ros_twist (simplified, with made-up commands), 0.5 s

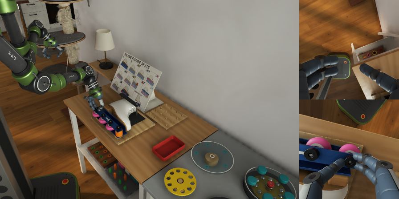R 444 112 105, -4 4 -100, -68 73 5, 17, tips 0 -17 145, 12 16 146, -12 17 147. L 204 601 249, 0 0 -100, 100 -7 0, 38, tips 0 28 129, 12 -27 131, -12 -27 130. Base. Camera 406 -1079 960, 25 79 -56, 96 -28 3

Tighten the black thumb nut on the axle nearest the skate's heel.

right_twist: {linear: {x: -0.004, y: 0.000, z: -0.001}, angular: {x: 0.01, y: 0.00, z: -1.73}}
right_gripper: {position: 0.002}
right_thumb: {thumb_x: 0.000, thumb_y: 0.000, thumb_z: -0.001}
right_index: {index_x: 0.000, index_y: 0.003, index_z: -0.001}
right_middle: {middle_x: 0.000, middle_y: 0.003, middle_z: 0.002}
left_twist: {linear: {x: 0.000, y: 0.000, z: 0.000}, angular: {x: 0.00, y: 0.00, z: 0.00}}
left_gripper: {position: 0.039}
left_thumb: {thumb_x: 0.000, thumb_y: 0.000, thumb_z: 0.000}
left_index: {index_x: 0.000, index_y: 0.000, index_z: 0.000}
left_middle: {middle_x: 0.000, middle_y: 0.000, middle_z: 0.000}
cmd_vel: {linear: {x: 0.000, y: 0.000}, angular: {z: 0.000}}
